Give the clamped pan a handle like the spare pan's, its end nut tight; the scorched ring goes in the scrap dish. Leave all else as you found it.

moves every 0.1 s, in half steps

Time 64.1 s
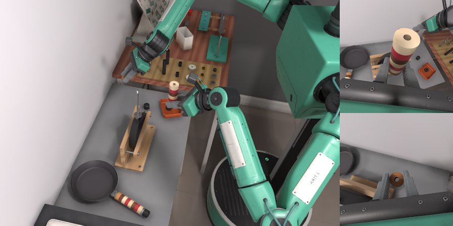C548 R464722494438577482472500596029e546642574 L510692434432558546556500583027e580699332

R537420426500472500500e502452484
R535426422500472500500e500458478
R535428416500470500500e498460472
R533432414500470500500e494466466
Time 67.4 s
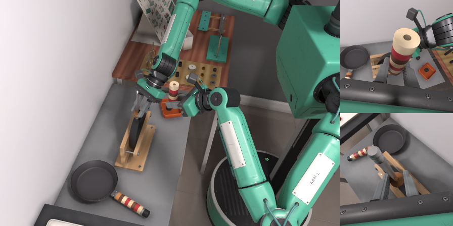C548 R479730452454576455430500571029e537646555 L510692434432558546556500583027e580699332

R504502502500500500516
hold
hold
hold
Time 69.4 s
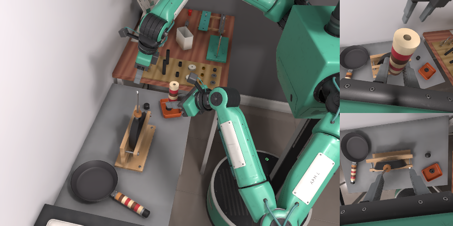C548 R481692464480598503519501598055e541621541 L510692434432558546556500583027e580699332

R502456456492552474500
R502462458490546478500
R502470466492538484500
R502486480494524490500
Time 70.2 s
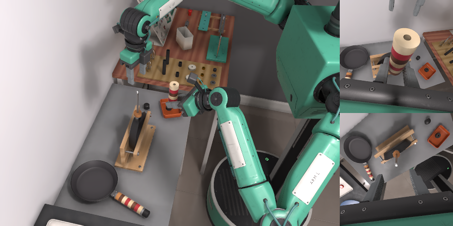C548 R481685454500600500556500583055e539624527 L510692434432557546556500583027e580699332

hold
L496498506
L488498512
L476498522
L462500530
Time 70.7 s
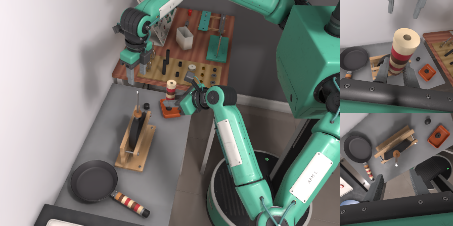C548 R481685454500600500556500583055e539624527 L508692435432557546556500583027e577700334

L448500540
L438498544
L434500548
L434498548e454506560
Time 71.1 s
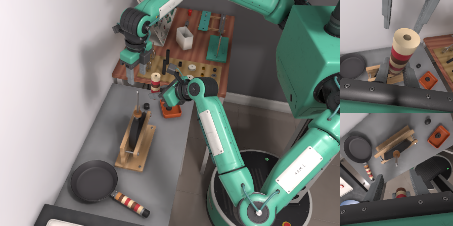C548 R480685454500600500556500583055e539624527 L493692445432558546556500583027e568700345

L440500546
L448498540
L462500530
L474502520
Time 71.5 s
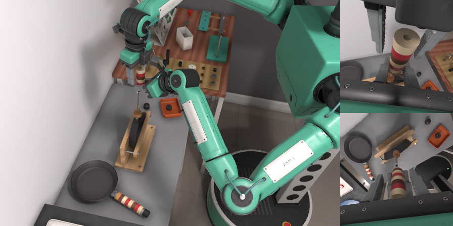C548 R480685454500600500556500583055e539624527 L481693453432558546556500583027e560700355

L486506512
L496508506
L502506504
hold
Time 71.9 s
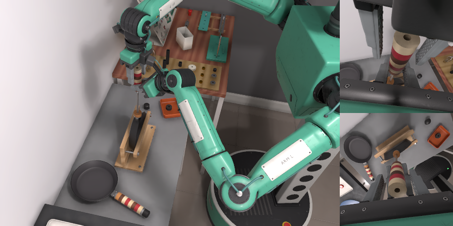C548 R481685454500600500556500583055e539624527 L479695455432558546556500583027e559701357

hold
hold
R504502502500500500483
R504506502
R504506502
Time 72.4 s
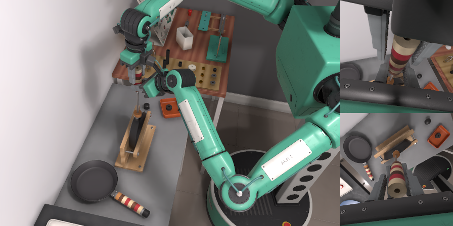C548 R481686454500600500556500583038e539624528 L479695455432557546556500583027e559701357

R504506504
hold
hold
R502498500500500500489
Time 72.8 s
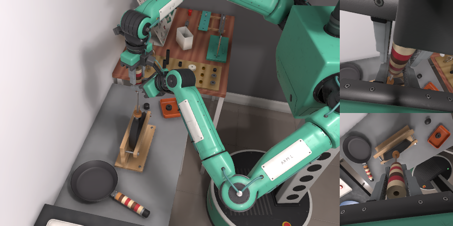C548 R481687454500600500556500583038e538624528 L479695455432558546556500583027e559701357

L502498500
hold
R504498502
R504498502500500502490
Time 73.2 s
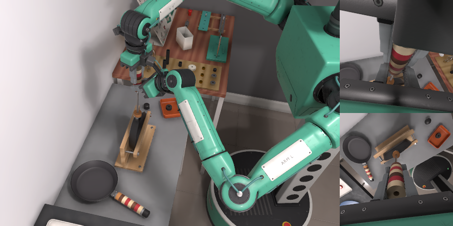C548 R481687454501600500556500583028e538624528 L479695455432557546556500583027e559701357

R502496502500500502490
R502498502500500500490
L500500502
L498504502
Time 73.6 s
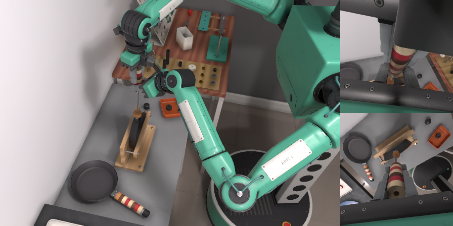C548 R481687454500600500556500583028e538624528 L479695455432557546556500583027e559701357

L498508502
L500512502
L502516502
L502526500
